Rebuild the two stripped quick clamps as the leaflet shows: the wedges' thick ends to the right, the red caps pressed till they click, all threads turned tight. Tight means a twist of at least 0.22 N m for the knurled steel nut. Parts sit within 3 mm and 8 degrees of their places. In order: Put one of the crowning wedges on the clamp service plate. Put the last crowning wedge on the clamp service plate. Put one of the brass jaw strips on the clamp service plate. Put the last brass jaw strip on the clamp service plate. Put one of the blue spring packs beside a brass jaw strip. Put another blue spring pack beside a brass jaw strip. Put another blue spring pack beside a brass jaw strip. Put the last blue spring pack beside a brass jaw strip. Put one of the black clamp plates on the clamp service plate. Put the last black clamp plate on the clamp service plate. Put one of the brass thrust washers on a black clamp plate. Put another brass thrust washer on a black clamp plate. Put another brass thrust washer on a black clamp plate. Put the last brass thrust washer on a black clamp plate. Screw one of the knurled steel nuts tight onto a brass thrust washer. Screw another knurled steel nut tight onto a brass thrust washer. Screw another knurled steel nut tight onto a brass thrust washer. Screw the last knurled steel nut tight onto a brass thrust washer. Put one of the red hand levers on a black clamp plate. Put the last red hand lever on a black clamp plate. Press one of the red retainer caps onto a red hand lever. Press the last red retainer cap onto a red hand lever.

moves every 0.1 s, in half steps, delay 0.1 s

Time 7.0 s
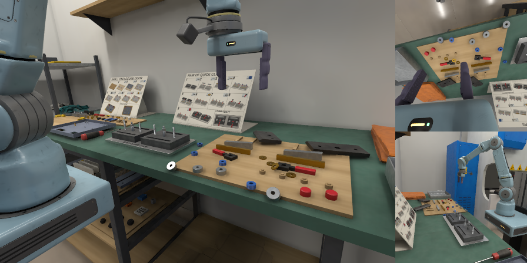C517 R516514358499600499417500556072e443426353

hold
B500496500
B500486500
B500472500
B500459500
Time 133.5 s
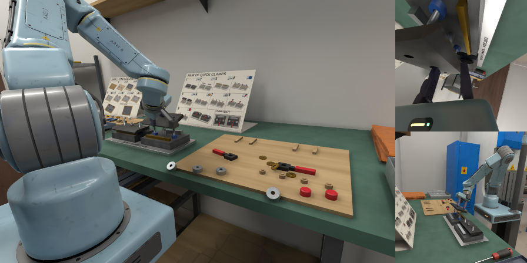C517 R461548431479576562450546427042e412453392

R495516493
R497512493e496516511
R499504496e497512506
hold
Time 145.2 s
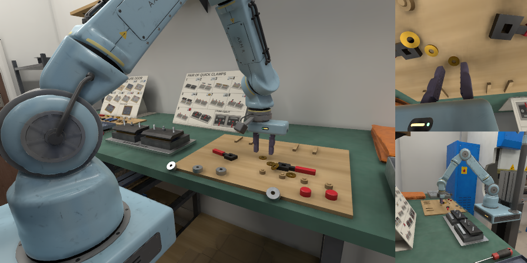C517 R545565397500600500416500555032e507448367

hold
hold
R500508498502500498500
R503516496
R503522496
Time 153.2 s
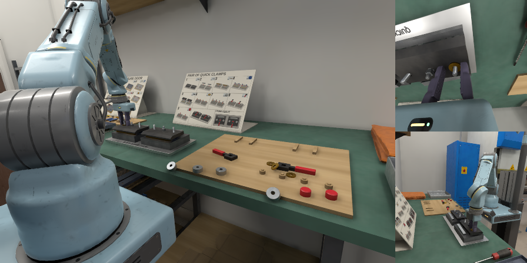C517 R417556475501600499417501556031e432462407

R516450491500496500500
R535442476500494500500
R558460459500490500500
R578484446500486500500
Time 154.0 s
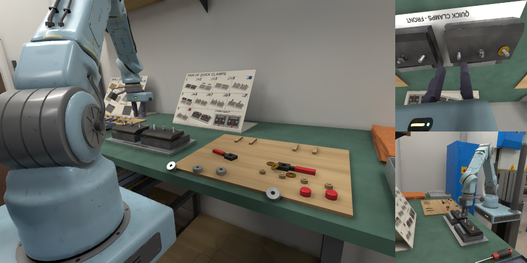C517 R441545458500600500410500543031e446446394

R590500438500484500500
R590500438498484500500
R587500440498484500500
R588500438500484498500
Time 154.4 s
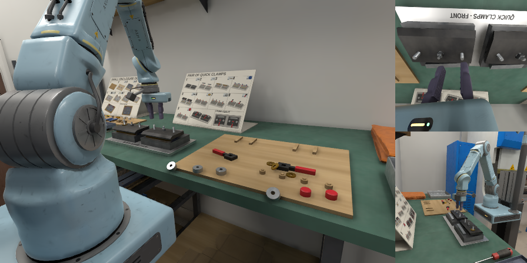C517 R460545445500600499405500532031e457439386

R588500438500486498500
R588500438500486500500
R590500438500486500500
R588500438500484500500
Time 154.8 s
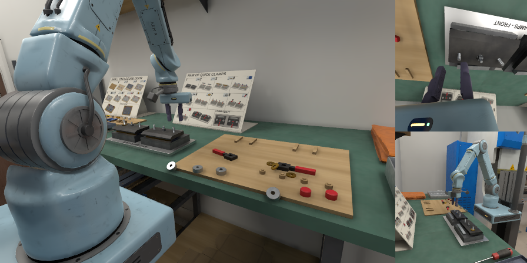C517 R480545431500600500402500521031e467435377

R585500440500484500500
R587500440500486500500
R590500438500486498500
R590500436500484498500
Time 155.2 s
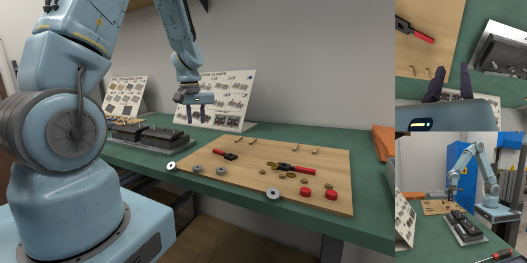C517 R498545418500600500400500509031e476433369

R586500438498484500500
R588500438498486500500
R587500440500486500500
R587500440500484500500
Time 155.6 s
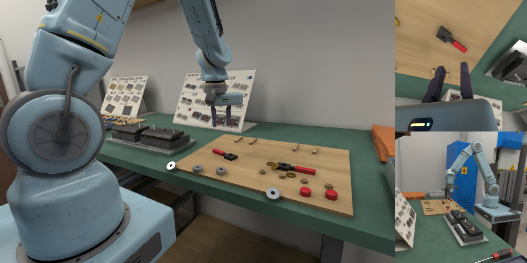C517 R517545404500600500400500498031e485432361

R588500438500484498500
R588502438500484498500
R585514440500484500500
R579532444500484500500
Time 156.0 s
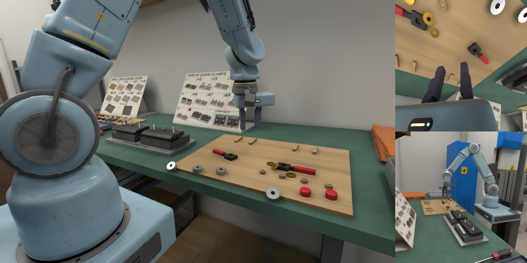C517 R536546391500600500401500485031e494434353

R555556461
R532574477
R514570492
R502548498
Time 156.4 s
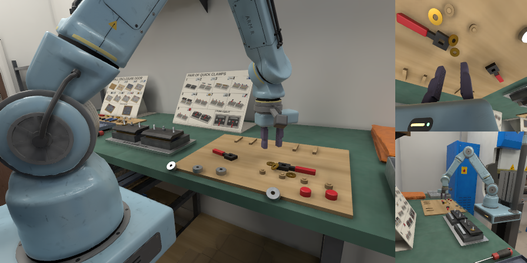C517 R547559383500600500402500480031e507441352

R498522500
hold
hold
hold
R502514502498498500500
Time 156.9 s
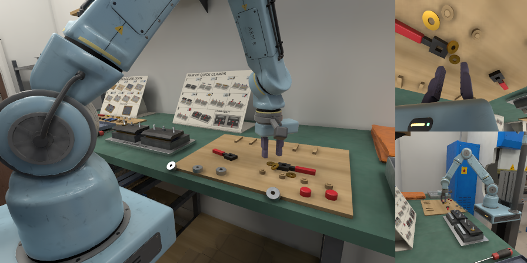C517 R547563383500600501402500480031e511445354

R502528502
R500532502
R500524500
R502514498
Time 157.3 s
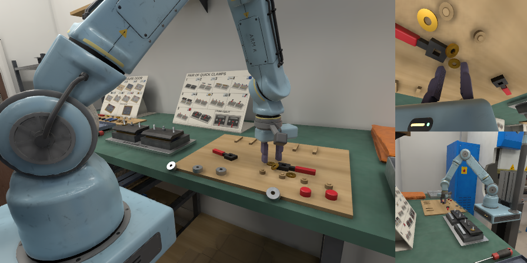C517 R547568383500600500402500479031e513447356

hold
hold
R502502500500500500487
hold
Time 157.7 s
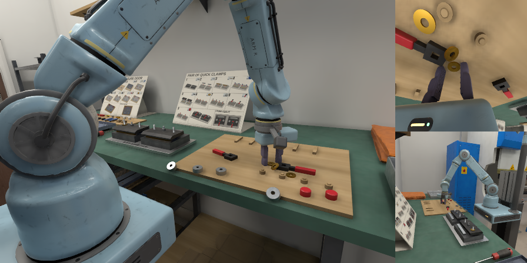C517 R547569383500600500402500479031e514448356

hold
hold
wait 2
R502502500500500498495
hold
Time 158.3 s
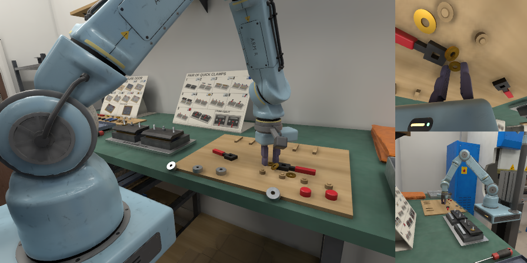C517 R547569383500600500402500479021e514448356

R500502500500500500500
hold
hold
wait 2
R500484500
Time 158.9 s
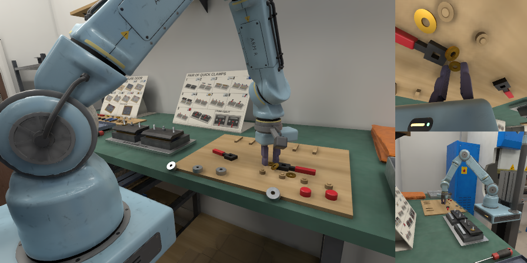C517 R547569383500600500402500479021e514448357

R500460500
R496430501
R488412508
R465414524500506500500
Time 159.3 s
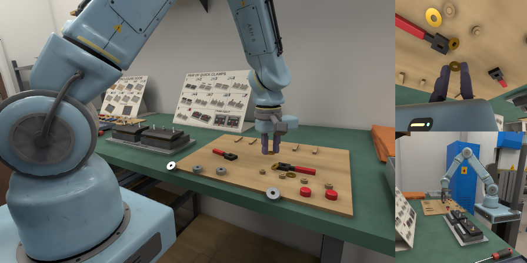C517 R547558384500600500402500479021e509444354

R442430543500512500500
R421458556500516502500
R414484562500520502500
R410496566500520500500
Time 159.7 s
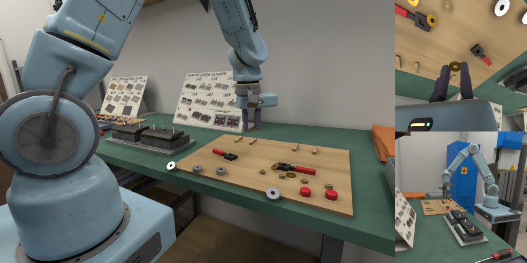C517 R533546393500600500401500489021e496435354

R410498564500518500500
R408498563502518500500
R408498565502520500500
R408498565500520502500
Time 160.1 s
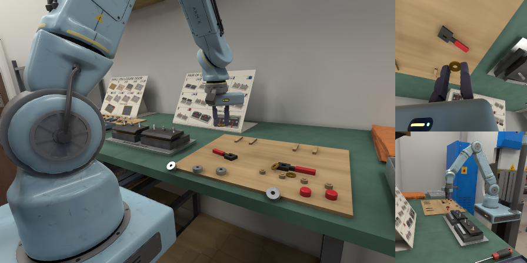C517 R514545407501600500400501504021e485433361

R410498566500518502500
R410498566500518500500
R408498563500520500500
R408498565500520500500
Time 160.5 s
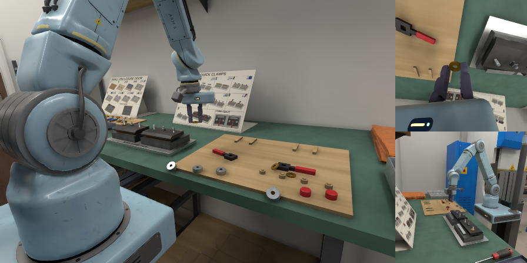C517 R494545422501600500402501518021e475433369

R410498566500518500500
R410498566502518500500
R408498565502518502500
R410498564500518502500
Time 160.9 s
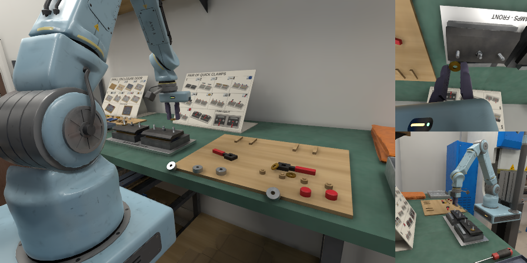C517 R474544436501600500405501532021e465435378

R408498563500520500500
R408498563500520500500
R410498564500518500500
R414498562500518500500
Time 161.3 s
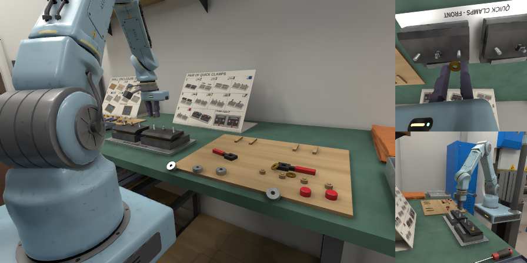C517 R454544450501600499411501546021e454439386

R419500557502518500500
R440508542502512500500
R465512526500506500500
R486508512
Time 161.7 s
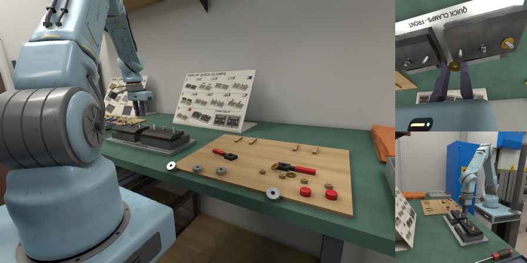C517 R440545461501600500417501555021e445445394

hold
hold
R500500500
R500504500
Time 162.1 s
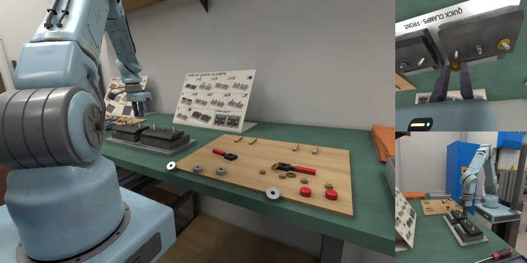C517 R438545461501600500417501556021e444447395

R500514498500500502500
R500526498
R498528498
R498524500
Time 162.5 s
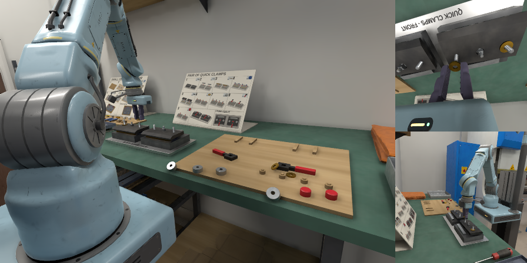C517 R438549461500600499417501556021e444448396

R500524500
R502526500
R500524498
R500520500
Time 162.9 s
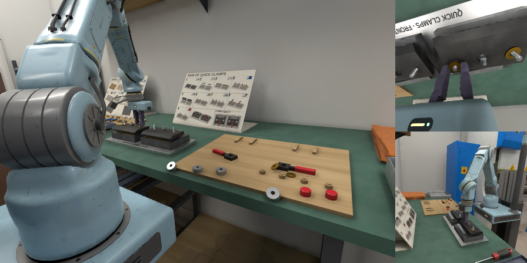C517 R438554461500600499417501556021e444450399

R500512500
hold
hold
R500502500500500500510
hold
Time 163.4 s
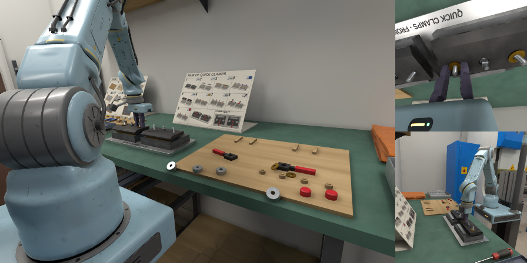C517 R438556461501600500417501556021e444451400

hold
hold
hold
hold
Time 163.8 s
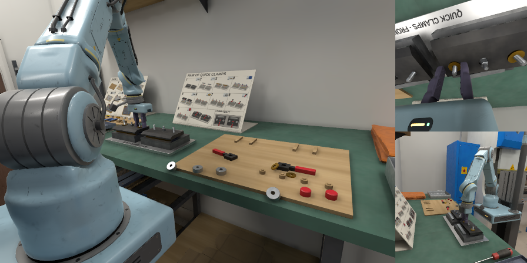C517 R438556461501600500417501556031e444451400

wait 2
R500488500
R500470498
R514450488
R535444474
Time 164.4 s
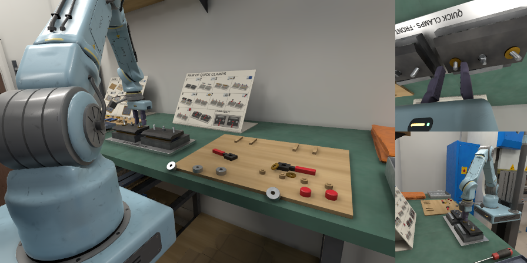C517 R438552461501600500417501556031e444450398

R558462455
R577486440
R584500433
R584500433
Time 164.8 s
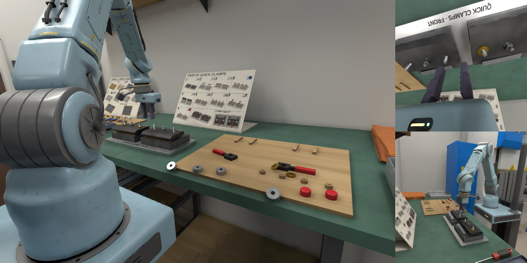C517 R452546450501600500417501556031e450442389

R582498435
R584500433
R584500433
R584500433
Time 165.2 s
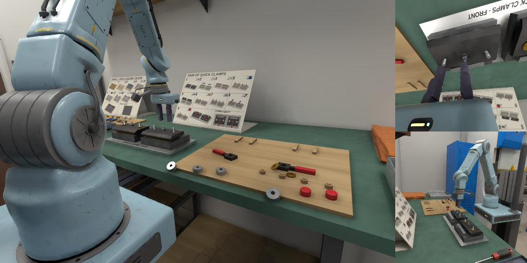C517 R470545435500600500417500555031e459436381

R585500433
R584500433
R585500433
R585500433
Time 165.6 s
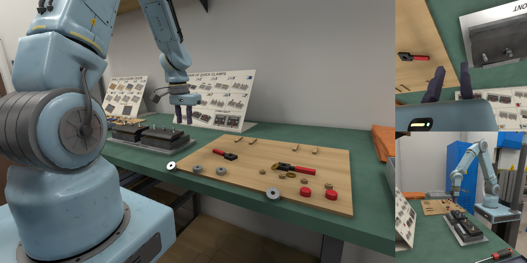C517 R489545421500600500417500555031e468432372

R584500435
R586500434
R586500434
R585500431
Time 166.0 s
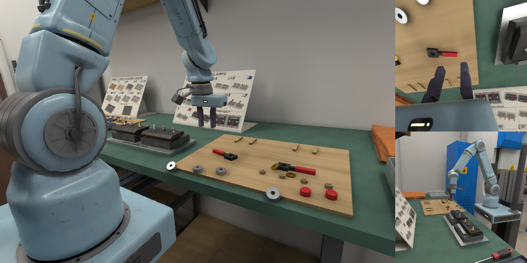C517 R507545406500600500417500555031e476431365

R583500433500498498500
R584500433
R587500432
R585500433
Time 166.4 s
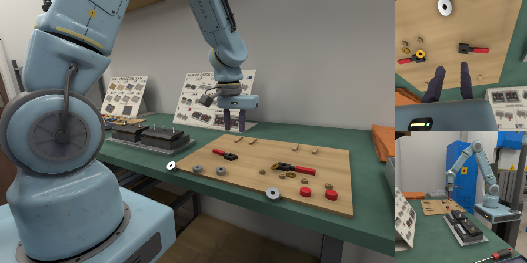C517 R526545391500600500416500555031e485431358

R585500433
R582502435
R580514437
R577528440
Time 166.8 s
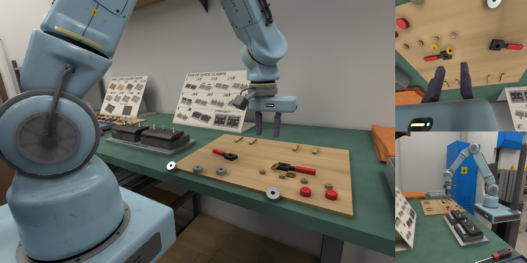C517 R544546377500600500416500555031e494433352

R556556455
R531576475
R512570492
R502548498
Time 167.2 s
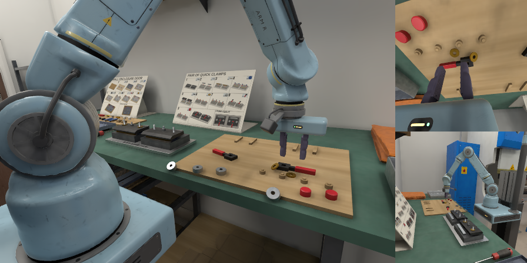C517 R554559369500600500416500555031e507441350

R500524500
R500508500
hold
hold
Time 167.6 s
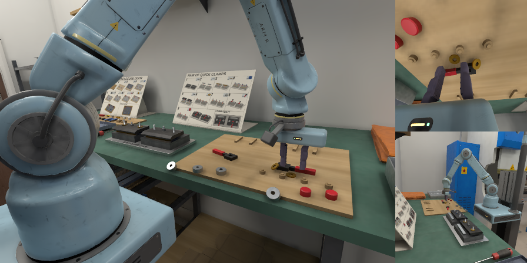C517 R554563369500600500416500555031e511444351

R502512500
R502526498
R500530498
R498526500
